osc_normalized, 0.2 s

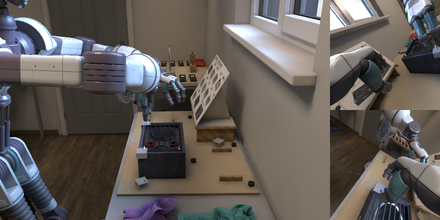R 538 179 1036, -4 0 -100, 2 100 -1, 59, tips 21 17 153, 33 97 154, 9 97 155. L 680 356 1035, 32 -35 -88, -58 67 -47, 58, tips 22 -18 153, 34 -97 155, 9 -97 155. Base. Camera 657 -1185 1588, -2 93 -37, 100 1 -3

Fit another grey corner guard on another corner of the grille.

[0.000, 0.000, 0.019, 0.000, -0.005, 0.000, 0.01, 0.000, 0.000, 0.000, 0.000, 0.000, 0.000, 0.000, 0.000, 0.000, 0.000, 0.000, 0.000, 0.000, 0.000, 0.000, 0.02, 0.000, 0.000, 0.000, 0.000, 0.000, 0.000, 0.000, 0.000, 0.000, 0.000, 0.000, 0.000]
